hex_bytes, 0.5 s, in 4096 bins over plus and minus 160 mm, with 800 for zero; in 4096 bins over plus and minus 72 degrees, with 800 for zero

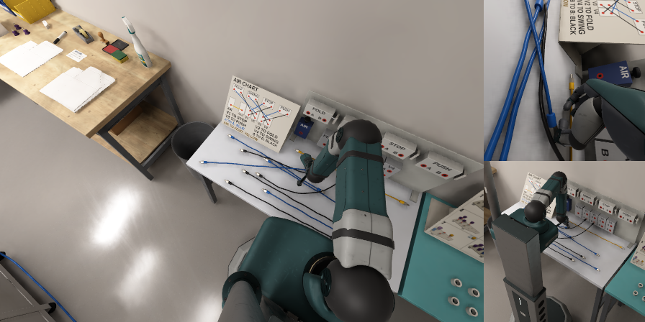R 356 990 466, 45 88 14, -29 0 96, 8, tips 14 31 106, 18 64 108, 6 43 74. Base. Camera 1846, 0 90 44, 100 0 0

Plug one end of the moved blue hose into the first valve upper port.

8047FD811800800800FFF8018A47CB80E7838038008008008028007FF
